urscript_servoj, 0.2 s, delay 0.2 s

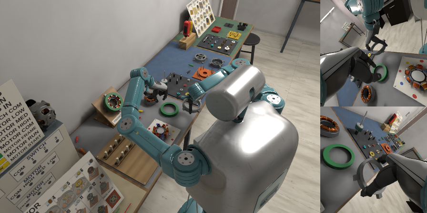R joints 95 32 -97 120 59 -109 133, 455 -164 99, -3 3 -100, 68 -74 -4, 96, tips 15 -2 125, 22 119 115, 4 119 118. L joints 88 13 -64 66 99 -84 -51, 536 0 184, 0 0 -100, 20 98 0, 13, tips 15 -27 124, 15 -67 126, 7 -44 74. Torso joints 280. Base. Camera -190 556 1062, 56 -42 -71, -61 -80 0
servoj([1.6630, 0.5668, -1.6925, 2.0980, 1.0247, -1.8948, 2.3174]) # right
rq_move(0) # right
set_thumb([0.015, -0.002, 0.125]) # right
set_index([0.022, 0.119, 0.115]) # right
set_middle([0.004, 0.119, 0.118]) # right
servoj([1.5335, 0.2201, -1.1098, 1.1495, 1.7315, -1.4600, -0.8878]) # left
rq_move(219) # left
set_thumb([0.015, -0.027, 0.124]) # left
set_index([0.015, -0.067, 0.126]) # left
set_middle([0.007, -0.044, 0.074]) # left
set_torso([0.280])
set_base([0.000, 0.000, 0.0000])

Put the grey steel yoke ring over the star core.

servoj([1.7526, 0.2400, -1.7916, 1.9411, 1.0957, -1.7723, 2.3201]) # right
rq_move(14) # right
set_thumb([0.016, 0.032, 0.126]) # right
set_index([0.021, 0.102, 0.121]) # right
set_middle([0.005, 0.105, 0.121]) # right
servoj([1.5333, 0.2221, -1.1093, 1.1541, 1.7315, -1.4593, -0.8853]) # left
rq_move(220) # left
set_middle([0.007, -0.043, 0.073]) # left
